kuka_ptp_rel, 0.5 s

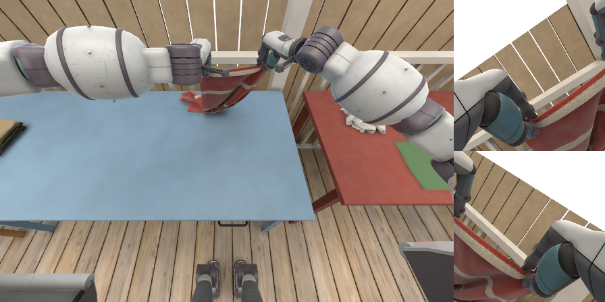R joints 65 50 -53 113 34 -49 39, 768 -137 1124, 43 18 -89, 81 35 47, 0, tips 18 45 153, 29 64 155, 3 64 155. L joints 100 44 -97 120 18 -74 91, 735 79 1119, 46 -1 -89, -89 0 -46, 0, tips 22 -44 154, 31 -65 155, 6 -61 155. Torso joints 539. Base. Head 0 58. Camera 135 0 1503, 53 0 -85, 0 -100 0

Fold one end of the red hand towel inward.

R: PTP_REL {A1 3.90, A2 -5.25, A3 3.34, A4 -0.11, A5 -7.94, A6 -7.89, A7 6.86}
R: SET_thumb({thumb_x 0.2, thumb_y 1.0, thumb_z -0.2})
R: SET_index({index_x -0.1, index_y -1.1, index_z -0.8})
L: PTP_REL {A1 5.22, A2 3.28, A3 2.30, A4 -3.35, A5 1.52, A6 11.63, A7 -6.73}
SET_torso({t1 1.0})
